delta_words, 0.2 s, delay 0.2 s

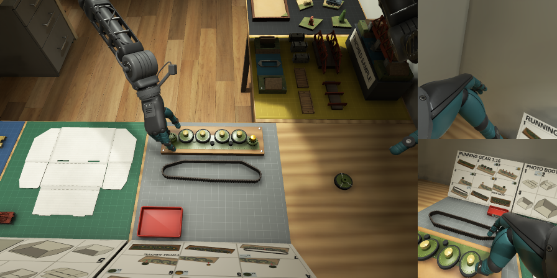R -117 681 423, 38 92 -4, -10 0 -99, 43, tips 15 7 125, 15 87 126, 6 44 74, -10 40 66. L 333 378 168, -52 63 -58, -65 14 75, 96, tips 15 12 123, 21 -106 124, 4 -106 125, -13 -107 122. Base. Camera 748, -2 86 52, 100 2 0

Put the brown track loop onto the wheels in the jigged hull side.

R right 76 down 1 near 69 tipaway 1 ccw 4 tipleft 11 open 9t500494500i500505500m500500500r500500499 L right 1 up 1 near 1 B500500500
